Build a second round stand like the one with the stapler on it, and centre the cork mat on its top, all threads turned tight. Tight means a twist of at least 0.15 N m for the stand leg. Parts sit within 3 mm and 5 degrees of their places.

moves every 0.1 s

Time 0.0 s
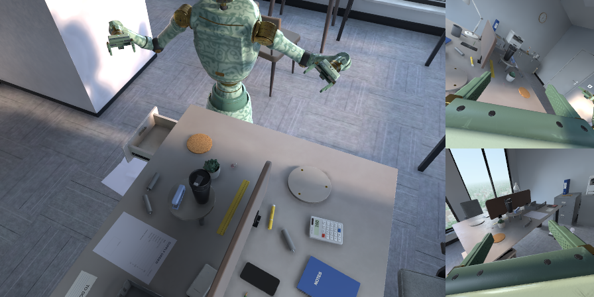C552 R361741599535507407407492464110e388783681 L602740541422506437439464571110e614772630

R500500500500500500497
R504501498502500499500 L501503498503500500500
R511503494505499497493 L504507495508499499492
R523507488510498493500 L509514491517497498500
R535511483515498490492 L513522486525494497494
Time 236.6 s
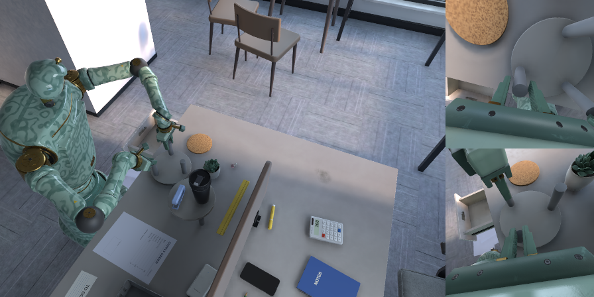C552 R415799461539575553581499442012e382746362 L426806492500600500471500404037e393731554

hold
hold
L500500499500500500480
hold
hold
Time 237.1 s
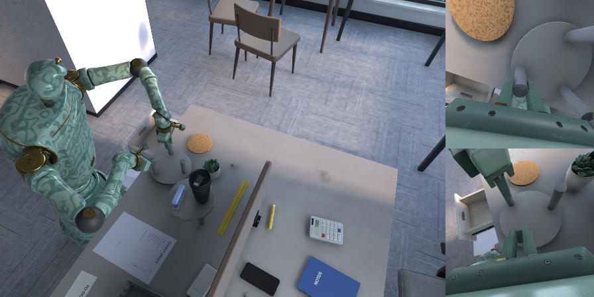C552 R415799461539575553581499442012e382746362 L426806492500600500475500403025e393731554

hold
L500500500500504500500
L500500500500523500500
L500500500500542500490
L500500500500550500500
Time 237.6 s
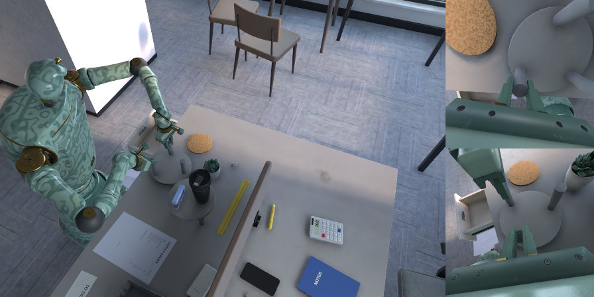C552 R415799461539575553581499442012e382746362 L426806492501600500437500422025e393730554

L500500500500553501500
L500500499500553501500
L500500499500553500500
L500500499500553500500
L499499499501552500500
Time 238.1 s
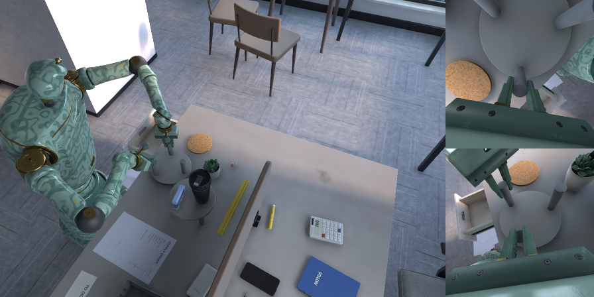C552 R415799461539575553581499442012e382746362 L426806492500600500401500511025e393727553

L499499499501553500500
L499500499501553500500
L500499499501552500500
L499499499501553500500
L499499499501554500500
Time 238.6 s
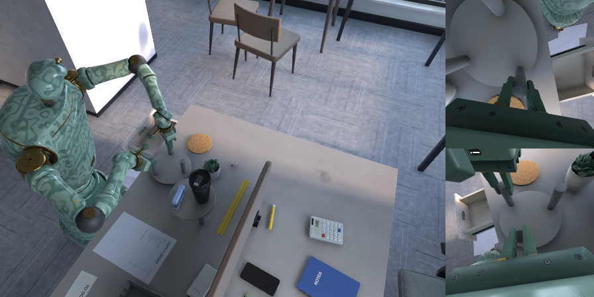C552 R415799461539575553581500442012e382746362 L426807492500600500445500583026e393725551

L500499500500551500500
L500499500500533500500
L500499500500512500500
hold
L500499500500502500500
R499505499
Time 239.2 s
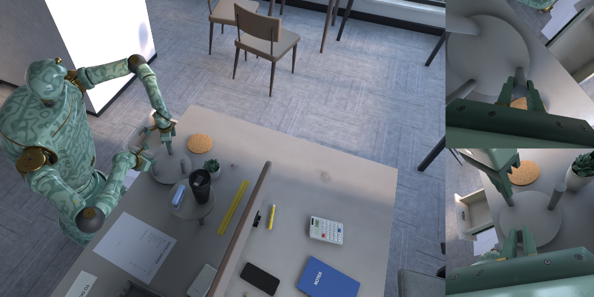C552 R415799461539575553581500442012e382746362 L426807492500600500489500599025e393724551

R498500497
R496492495499501502500
R493479491500502502500
R491471487503504503504
R491472485509510509500
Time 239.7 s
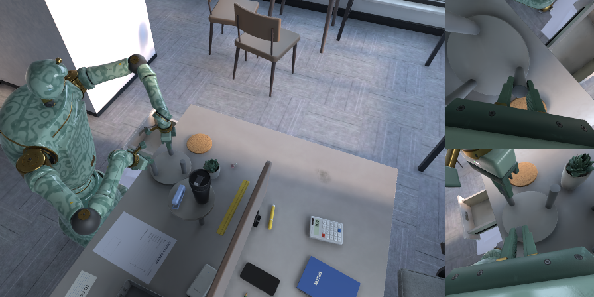C552 R413791457538576553579503439012e379742358 L426807492500600500490500600025e393724551

R492478484516517517508
R495485486522524525500
R498491488526529531504e474513479
R499494489528530535500e474512482 L499497500
R499494488528529537505e474511484 L499494500
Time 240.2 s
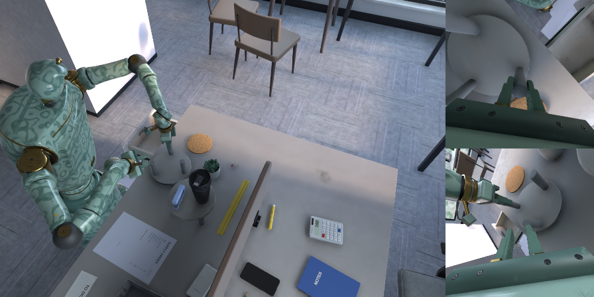C552 R411783450531567568529561427024e366747346 L426806492500600500490500600025e393724551

R499493488527527539500e476509486 L500487500
R499493488526526541504e478507488 L500480499
R499493488524524542500e480505490 L498474498498500498500
R499493488524522543504e482505492 L494468496498500497500
R498493488524520545500e484505494 L489464494498500494500
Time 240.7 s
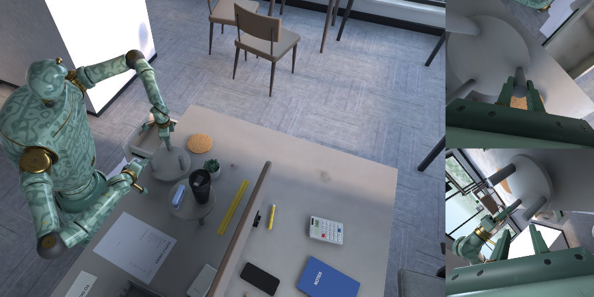C552 R410780443523549584442576471037e354750340 L425796492502600501491499600025e391717552

R498493488523518546505 L485465492498500492500
R499492487522516547500 L482465491497500491500
R499493487521514548504 L480465490497500491500
R499493487521511549500 L480465490498500490500
R499492487520509550505 L480465490498500489500
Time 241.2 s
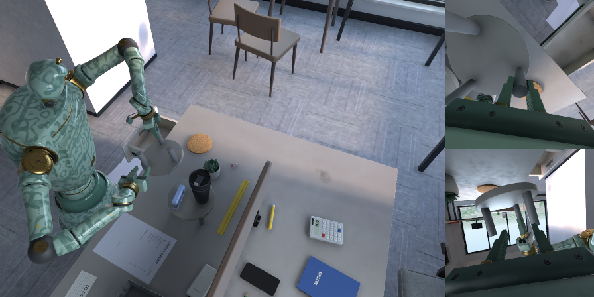C552 R410776435515528595401502515046e347752338 L415778488520598500491502600025e385703555

R499491487519507550500 L480465490497501489500
R499492487518505550503 L480465490497501490500
R499493488517502547500 L481467491498500491500
R499494488515500543500 L483470491498500491500
R499495491511500532500 L487477493498500493500
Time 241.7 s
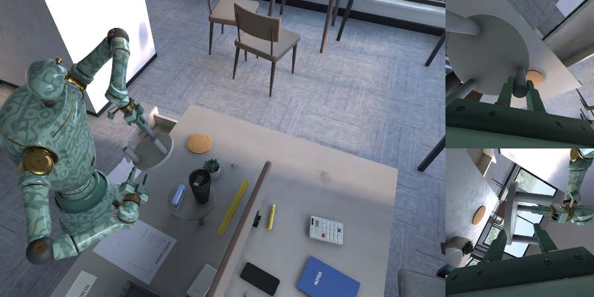C552 R410772428508505600442419509054e346754337 L405761483538592498492505600025e378691554

R499496495506500520500 L491485496498500495500
R500498498503499510500 L496492498
L499496499
L500498500498500499500
hold
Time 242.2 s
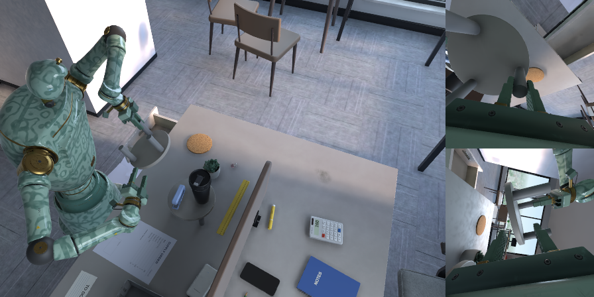C552 R410772427507500600458409503054e346754337 L403757482542591498492506600025e376688553

hold
L499498500498500499500
hold
R501501504
R503502510
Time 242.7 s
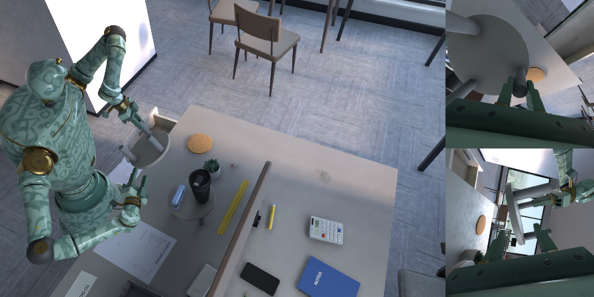C552 R410772427507500600458409503054e346754338 L403757482542591497492506599025e376689553

R506503517 L499498499498500499500
R507503523
R505502526
R502500526 L499497500
R500499520
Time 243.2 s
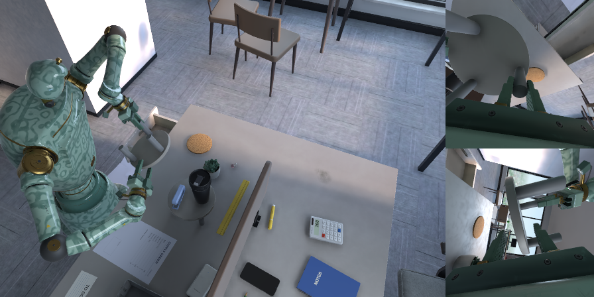C552 R414773440507500600458409503054e354759342 L403757482542591497492507599025e376689553

R500499514
R499499507
R499499502
hold
R499499500500500500460
R499500500500500500460
R499500500500500500460
hold
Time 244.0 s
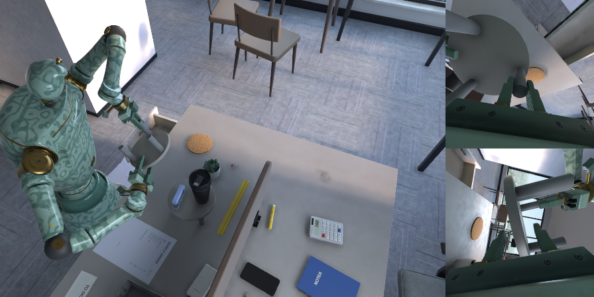C552 R414773443507500600458409503054e355760344 L403757482542591497492507599025e376689553

hold
R499499500500500500460
R499499500500500500479
hold
hold
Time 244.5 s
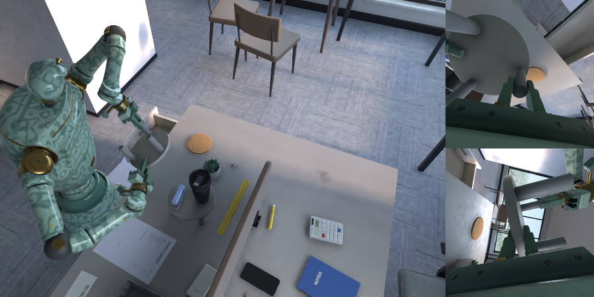C552 R414773443508501600458409504016e355760343 L403757482542591498492506599025e376688553

hold
L500500500499501500521
hold
L499499500499500500500
hold
L497496500
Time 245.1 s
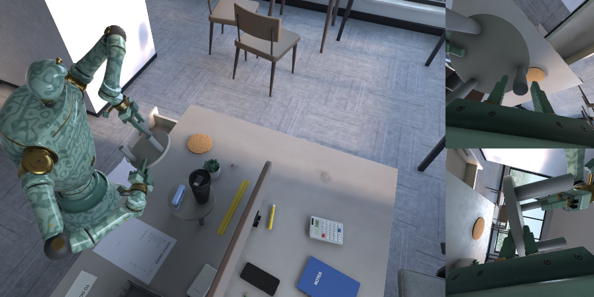C552 R414774443507502600458409505016e355760343 L403757482542591497492507599046e376689554

L494490500
L490480501
L485468502
R499497501502500497500 L483465504497495500503
R499497500501501491500 L486472508493487501500
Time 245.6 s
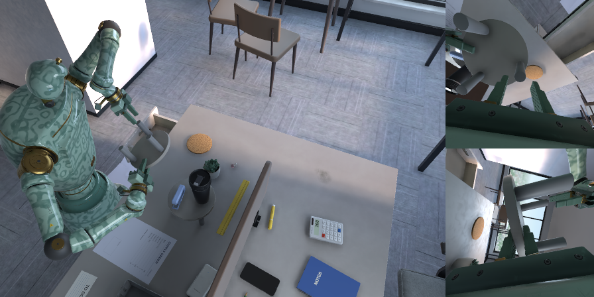C552 R414774443507501600456410505016e355760343 L397745483542590496489509599046e370683556

R499498500500502483500 L493485514488477503505
R498498501500503473500 L501501521483466504500
R498498501499503464500 L506512525479458505504e498516528
R497498501497504459500 L508517527478455506500
R497497500496505458500 L508518527478454507503
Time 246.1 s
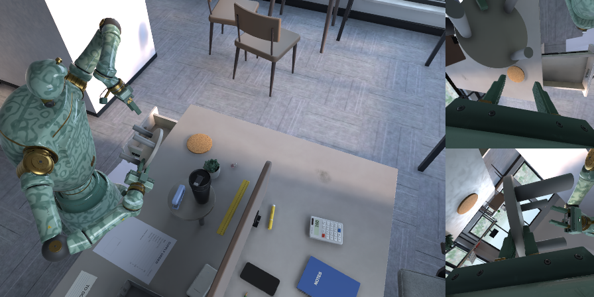C552 R413774443513502599416448512016e352763343 L398746494539592493432534565055e367689570

R496497500496505458500 L508518527478453507500
R496498501495505458500 L508519527479453508504
R496497502494506458500 L508519528479453508500
R496497501493507459500 L508518527480453508503
R495497501492507459500 L507518527480452509500e488524523
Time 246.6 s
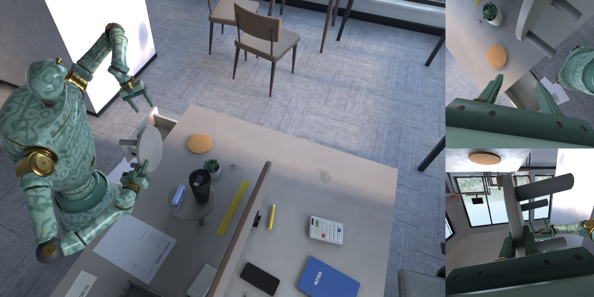C552 R412773444523503597404518522016e345766342 L403755507535593487407532483065e364705586

R495497501491506459500 L507518527481452510504
R496497502490506459500 L508518527482452510500
R498502504489507460500 L509518528482452511504
R501509508489507464500 L508518527482452511500
R505518512489508468500 L508518527482452512503
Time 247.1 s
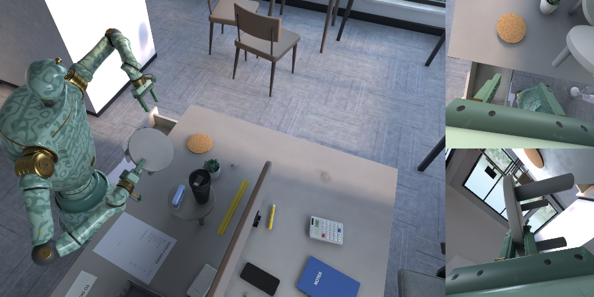C552 R410776445538503593454587516016e339772343 L408766523530594482466493406073e356719597

R509528517490509472500 L508518527483452512500e483517513
R511534519490510475500 L508517527484453512503e483514510
R510534517492508480500 L507516525486456512500
R507531513494506485500 L505513521488463511500
R504527508497504491500 L504509515491474508500
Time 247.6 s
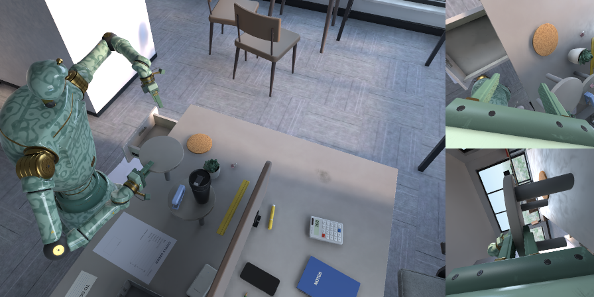C552 R415794454552502585496600500016e338789354 L412775537525594477549467420079e348727602

R502521504500502496500 L502505508495485504500
R501515502
R500509501
R499503501501500499500 L499499500501500500500
R499500501
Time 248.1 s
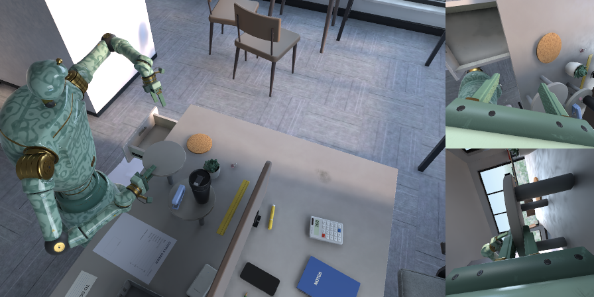C552 R416803455554502584499600499016e333797361 L413777539525594476561466429079e347728603

hold
hold
hold
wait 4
R499495501
hold
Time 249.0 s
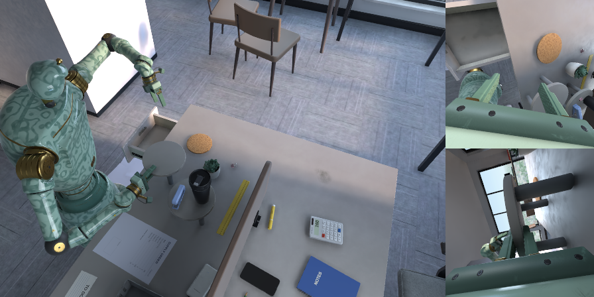C552 R416803455554502584499600499016e333797360 L413777539525594476561466428079e347728603

R499496501
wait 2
R499497501502500499534
hold
R499498501501500499500
hold
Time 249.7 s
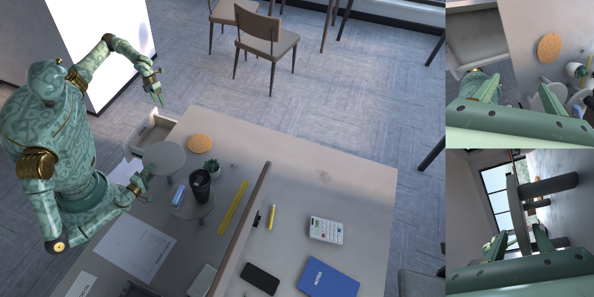C552 R416802455553500585500600500050e332797361 L413776539525594476561466428079e347728603

R498500496
R490500484
R483499474
R480499470
R484499475499500500500 L501500499500499500500
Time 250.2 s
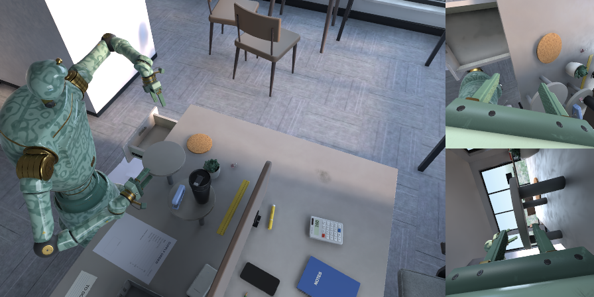C552 R410802445553500585500600500050e322795357 L413776539525594476561466428079e347728603

R491499487496498501500 L506503495500497502500
R496497498492495502505 L513507490500494504500
R497495503486491504500 L522513483501489506500
R495493503481488506505e550441465 L528517478502485508500
R494492500478484507500e544446477 L532519475502484508500
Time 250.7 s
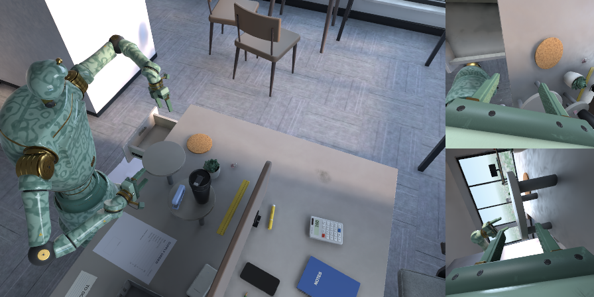C552 R407800443542521588496598479060e334777343 L422782532519596481575473439079e361727595

R494490499477482508504 L534520473503483508500
R497489499477482511500 L535521472503481508500
R502486500478485515504 L536521471504480508500
R510482504479494521500 L536520472504481507500
R518477508478504525503 L535520472504481506500
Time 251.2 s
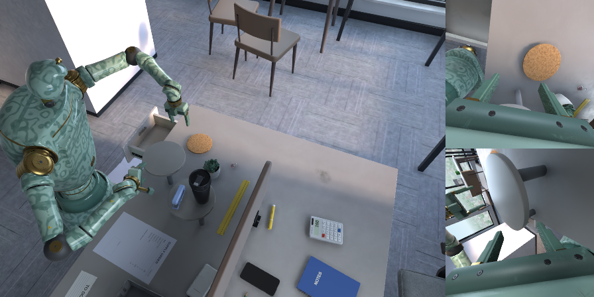C552 R408792443510561579482579441068e356763345 L441793517508599492594490467079e385729571

R526475511477517528500 L533519474505482505500
R532475513475528528503 L530516477505484504500
R535478514474535526500 L522512483503488503500
R536483515474538523503 L514507489502492502500
R535492515474541519500 L506503495501496500500
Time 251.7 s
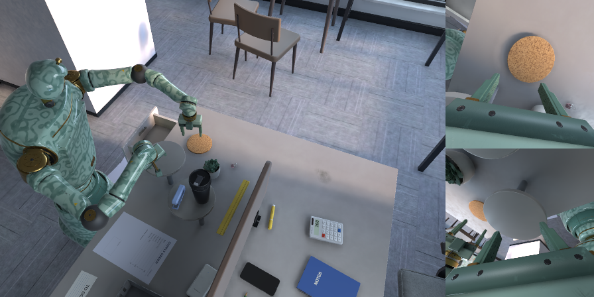C552 R425780450502591542420526446077e386747369 L455802506499600500600501492079e395735545

R534499514475541514500
R531501513477538509500
R526502511480532505503
R518503507486523502500
R511502504491514501500
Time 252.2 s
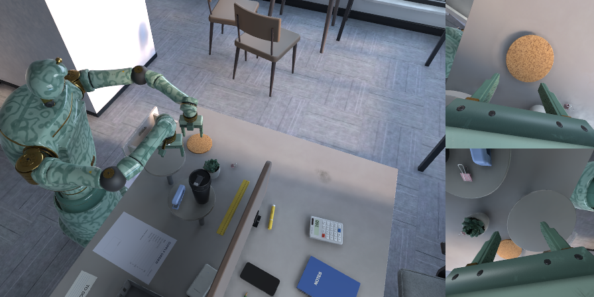C552 R441780456500600504400500501080e398733397 L456802505500600500600500493079e395735545

R505501502496507500500
L500499500
R499500500
hold
hold
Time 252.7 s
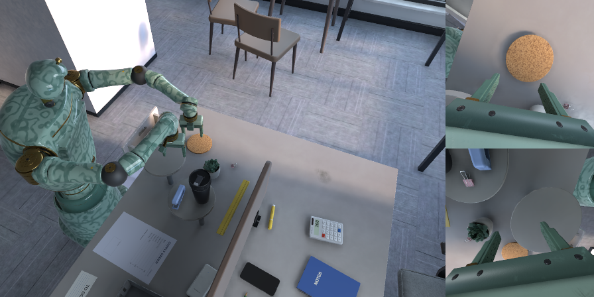C552 R442781457500600500400500507080e398732400 L456802505500600500600500493079e395735545

hold
R499501499
R499502499
hold
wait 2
R500499500 B501500502
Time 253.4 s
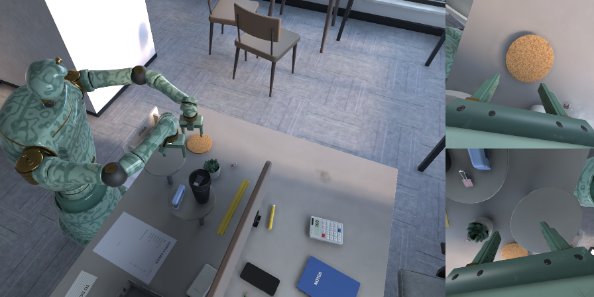C552 R442781457500600500400500507080e398733400 L456802505500600500600500493079e395735545

B504500508
B507499516
B511499523
B514499529
B515499533
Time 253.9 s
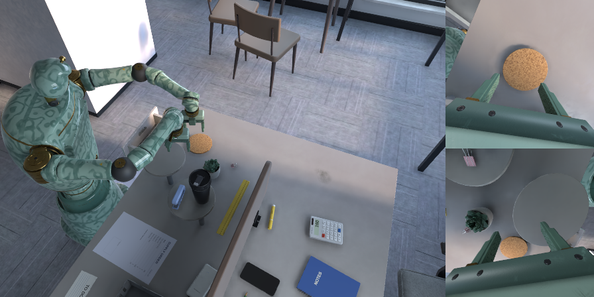C552 R447781466500600500400500500080e407733407 L458802516500600500600500500079e395735551

B516498534
B516498533
B514499530
B511499526
B508499519
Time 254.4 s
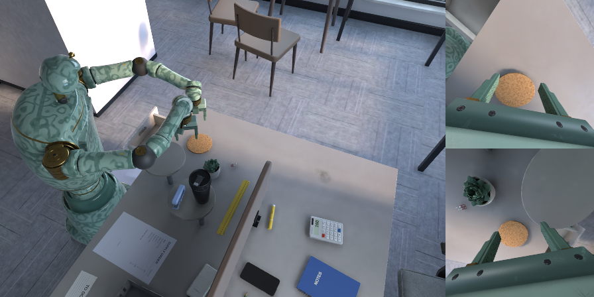C552 R455781484500600500401500488080e422733421 L459802535500600500599500512079e392735562

B505500511
hold
hold
hold
hold
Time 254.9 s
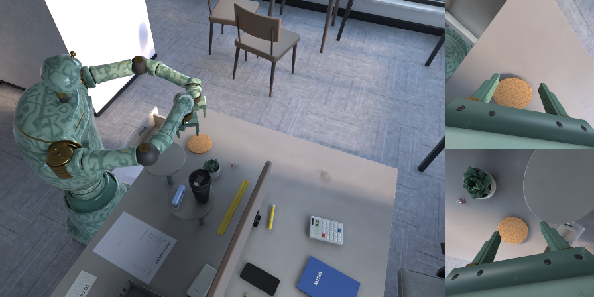C552 R455781487500600500401500486080e424733423 L459802538500600500599500514079e392735564

hold
hold
R499498500 L499498500
Re502502499 Le501501504
R499498500e504504498 L500498500e502503507
R500499499e506506498 L500499500e502505508
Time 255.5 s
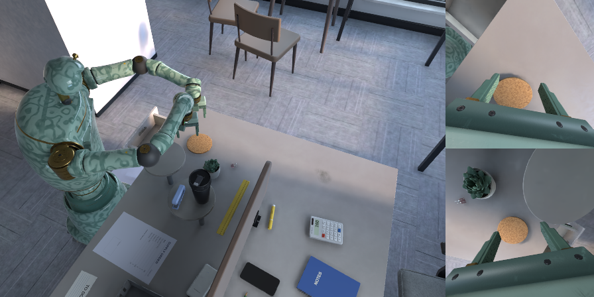C552 R455781487500600500401500487080e425734423 L459802538501600500599499514079e392736565

Re506506498 Le502505509
Re506507498 L499498499e503506509
Re507508499 Le503507509
R500500500e506507499 L500499500e503507508
Re505507500 Le503506506
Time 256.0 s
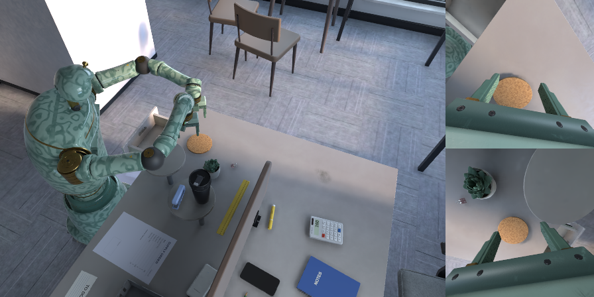C552 R455781487500600500401500487080e428738422 L459802538501600500599499514079e394739570

R499500499e504505500 L499499500e502505504
Re502503500 L499500500e501503503
hold
hold
R502505500 L500500498
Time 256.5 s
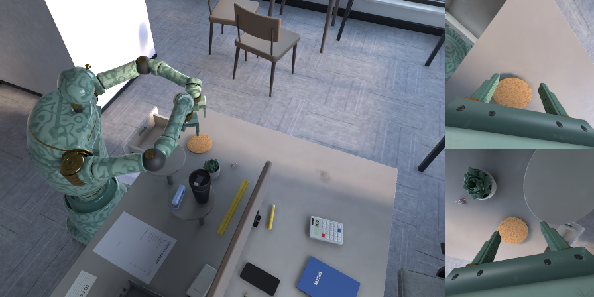C552 R455781487500600500401500487080e429739422 L459801538501600500599499514079e394741571

R506512501 L501501497
R511522502 L502500497
R514529502 L502500498
R516532502
R516531502
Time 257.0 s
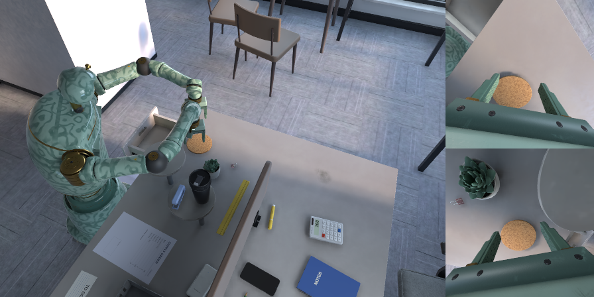C552 R463796488500600500401500487080e430746424 L460802537500600500599500514079e395741570

R512524501
R507514501
R503506500
R500502500 L499499499
hold
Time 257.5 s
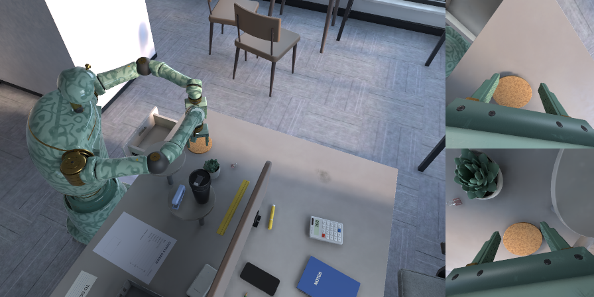C552 R466801488500600500401500486080e430751426 L460802537500600500599499514079e395741570

R500499500
hold
R500500500500500500496 L500501500500500500497
R500507501 L500507498
R501516503500500500491 L500516495500500500491
R504528505 L500529491
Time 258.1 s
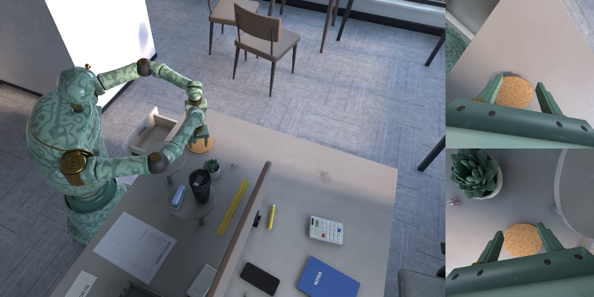C552 R466805489500600500401500486067e430753427 L460805536500600500599500514067e395743569

R505537506500500500495 L500539489500500500495
R504539506 L501540490
R503534506 L501535492
R501524504 L500526494
R500517502 L499519497
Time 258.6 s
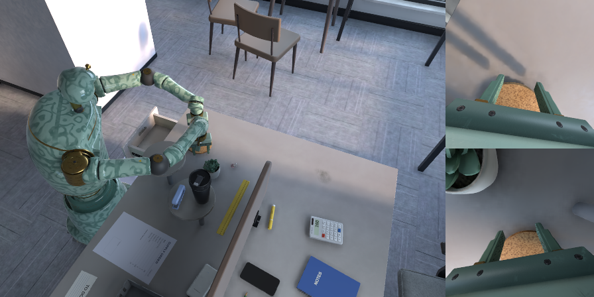C552 R468823492500600499401500486062e428763433 L461825531500600500599500514062e398754565

R499510501 L499511498
R499505501501500500500 L499505499
R499502502 L500506497
R500501504 L500506495
R500500505 L500506494
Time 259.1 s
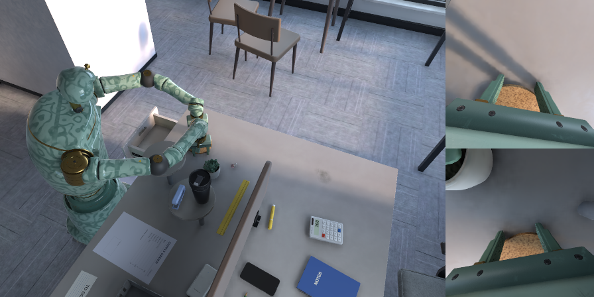C552 R468827493500600500401500486062e427765434 L460826531500600500599500514062e398756564

R500500503500500500495 L500506493500500500495
R500499502 L500506492
R500499502 L500506492
hold
hold
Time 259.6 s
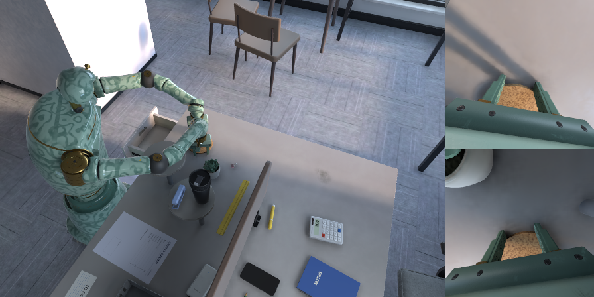C552 R468827493500600499401500487057e427765435 L461826530500600501599500513057e399756563

hold
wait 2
R498498504 L500504494
R498495504 L500502494
R498490503 L499496493
R497485502 L498488492
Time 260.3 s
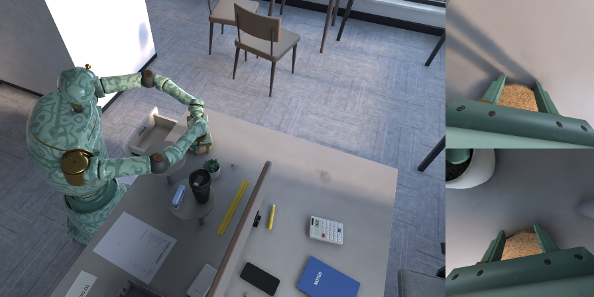C552 R469824493500600499401500487057e427764435 L461826529500600501599500514057e399755563

R494476500 L496477491
R492468499 L494468489
R491463497 L493462487
R490460495 L492458486
R489459494 L491458485498500500500
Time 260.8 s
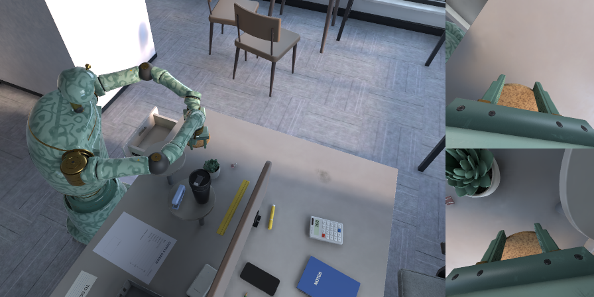C552 R465806489501600499401500487057e429755428 L457808526500600502599500514057e398745565

R487461492 L490460483
R483467488 L486466480
R479475484501499501500 L481473475
R474484478 L476482470
R470492474 L472490465
